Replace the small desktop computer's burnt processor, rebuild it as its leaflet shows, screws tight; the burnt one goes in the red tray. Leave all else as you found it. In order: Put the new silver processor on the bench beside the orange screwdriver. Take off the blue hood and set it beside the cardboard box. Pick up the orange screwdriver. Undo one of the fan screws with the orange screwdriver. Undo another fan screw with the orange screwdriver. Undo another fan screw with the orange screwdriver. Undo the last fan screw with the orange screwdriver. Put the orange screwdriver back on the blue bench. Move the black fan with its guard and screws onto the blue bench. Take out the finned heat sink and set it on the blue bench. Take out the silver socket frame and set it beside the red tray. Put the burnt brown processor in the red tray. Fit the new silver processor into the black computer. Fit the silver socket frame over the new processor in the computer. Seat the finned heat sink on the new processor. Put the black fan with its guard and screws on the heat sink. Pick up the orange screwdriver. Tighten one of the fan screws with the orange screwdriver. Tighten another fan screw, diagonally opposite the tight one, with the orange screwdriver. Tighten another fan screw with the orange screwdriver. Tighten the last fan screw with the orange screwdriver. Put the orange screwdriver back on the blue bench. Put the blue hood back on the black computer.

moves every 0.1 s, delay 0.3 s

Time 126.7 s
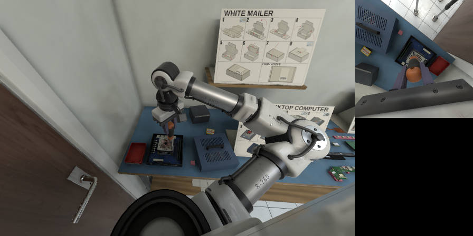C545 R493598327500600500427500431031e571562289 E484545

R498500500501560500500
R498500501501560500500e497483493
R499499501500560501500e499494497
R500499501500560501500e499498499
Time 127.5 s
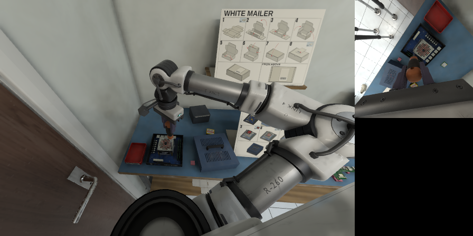C545 R492597327500600499434500575031e569546282 E484545

R501500501501560500500e500500500
R500499501501560500500e500500500
R501499501500560500500e501503501
R501500500500560500500e500500500
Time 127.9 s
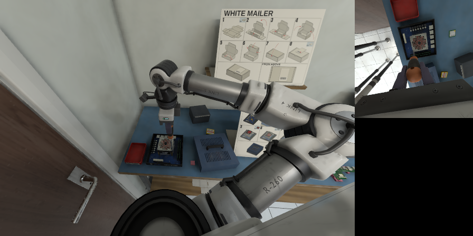C545 R492597328500600500515500599031e569546283 E484545

R501500500501560500500e501497497
R502500500501560500500e501501499
R501500499501560500500e501498497
R501500499500560500500e501499498
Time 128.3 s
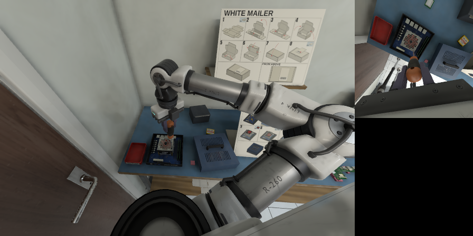C545 R492597328500600500585500553031e569546283 E484545

R501500499500560500500e501502500
R501500499500556500500e501499498
R500503499500536500500
R500506500500510500500
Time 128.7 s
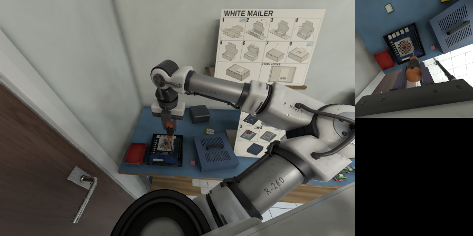C545 R493597328500600500595500469031e570546282 E484545

R500505501500478500500
R500503501499454500500
R499502501499442500500e503523512
R499502500499439500500
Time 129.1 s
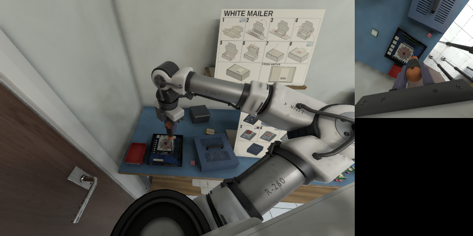C545 R493599328500600500567500426031e570545282 E484545

R499502500499439500500e502513506
R499502500499439500500e501510505
R499502500499439500500e500503502
R499502500499439500500e500506503
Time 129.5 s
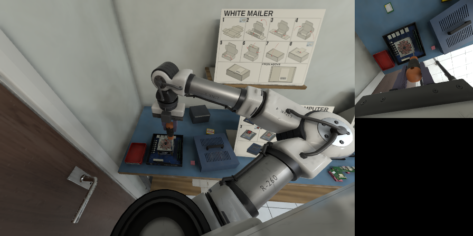C545 R493599328500600500600500491031e571554286 E484545

R499502499499440500500e500500500
R499502499499439500500e500501501
R499502499499439500500e500501501
R499502499499439500500e500500500
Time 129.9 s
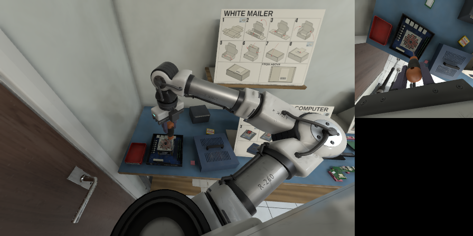C545 R492599328500600500571500570031e571556288 E484545

R500502498499439500500e501503500
R500502498499439500500e501500499
R500502498499439500500e501503500
R501502498499439500500e501500498
